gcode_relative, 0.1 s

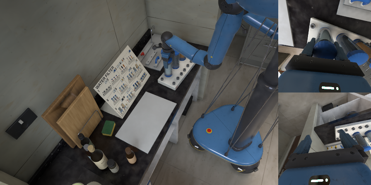R 354 -83 992, 27 13 -95, -43 90 0, 94. L 412 337 926, 0 0 -100, 58 -82 0, 60. Base. Camera -513 856 1988, 59 -17 -79, -44 -89 -13

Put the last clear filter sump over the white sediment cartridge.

T2 G91 G1 X0.0 Y0.0 Z0.0 A0.0 B0.0 C0.0 S70.8
